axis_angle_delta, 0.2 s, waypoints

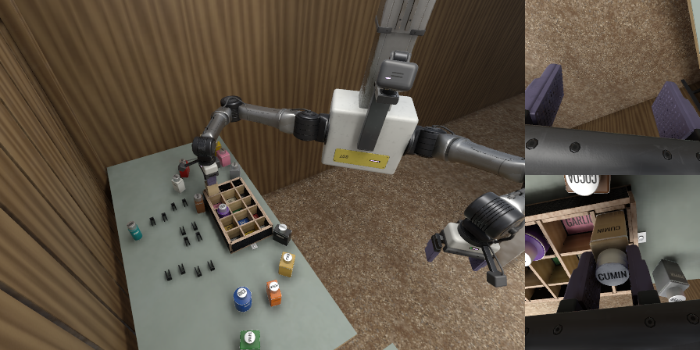R 262 -595 145, 1 0 -100, -75 -66 -1, 30. L 552 192 334, 0 0 -100, 0 -100 0, 94. Camera 1001 -194 961, -70 -16 -70, -23 97 0

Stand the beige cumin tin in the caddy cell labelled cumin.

right position: 0.0 -0.1 -3.8; rotation: -0.33 0.93 0.18 0.4; gripper: 0.0
left position: -0.1 0.0 0.0; rotation: -0.08 -0.17 -0.98 0.1
